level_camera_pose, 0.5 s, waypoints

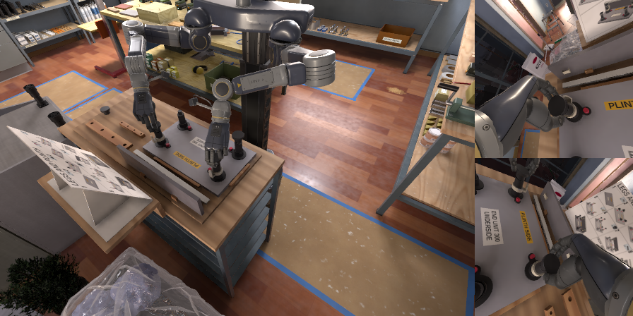R -372 609 744, -1 100 1, 17 1 -99, 41, tips 15 18 124, 24 74 125, 6 74 125, -10 40 58, -21 40 53. L -102 608 547, 0 100 0, 24 0 97, 41, tips 15 -17 124, 24 -74 126, 6 -72 125, -10 -41 59, -21 -40 54. Base. Camera 1605, -3 75 67, 100 4 0
R407652436499600501517501401041t500500500i500500500m500500500r500500500l500500500 L475652387500600500524500597041t500500500i500500500m500500500r500500500l500500500 B500500500

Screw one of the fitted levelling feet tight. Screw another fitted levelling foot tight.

R407652436500600500440500420026t501514498i499493499m500492498r499502498l500501499 L474652386500600500584500554027t501485497i499510498m500505499r500499497l500499498
